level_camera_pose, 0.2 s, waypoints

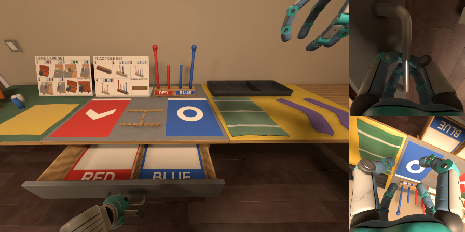R 269 10 280, 0 97 25, -92 -10 38, 56, tips 0 -34 123, 35 0 123, 0 35 123, -35 0 123. L -184 518 160, 0 86 51, 71 36 -61, 0, tips 0 4 122, 7 0 119, 0 -5 119, -6 0 122. Base. Head 0 36. Camera 1238, 0 59 81, 100 0 0
R567502320500597525408490538056t500500500i500500500m500500500r500500500 L454630290500586551571536439000t500500500i500500500m500500500r500500500 B500500500 E500500

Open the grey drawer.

L454629278499591541571529436000t500498495i494500496m500505496r509500492
